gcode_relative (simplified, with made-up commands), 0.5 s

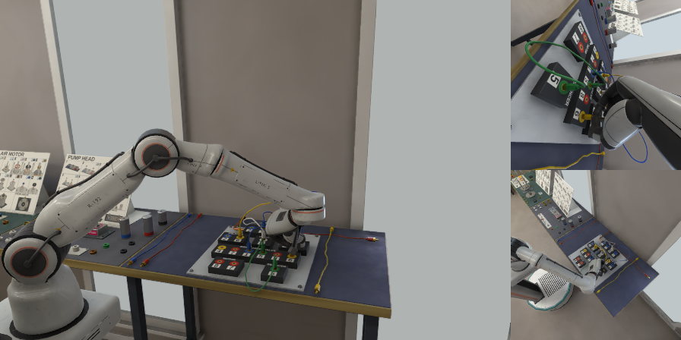R 564 -499 915, 59 -21 -78, 33 94 0, 0, tips 24 57 155, 27 75 157, 9 62 105, -14 57 94, -30 55 84. Base. Camera -541 -717 1477, 92 28 -26, 29 -96 -2

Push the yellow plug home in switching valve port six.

G91 G1 X-0.8 Y1.5 Z-10.3
M100 (thumb) 6.3 29.2 -21.6
M100 (index) 6.3 -26.3 -23.0
M100 (middle) 0.5 -0.5 -7.9
M100 (ring) 0.1 0.0 -7.0
M100 (little) 0.7 1.6 -6.1
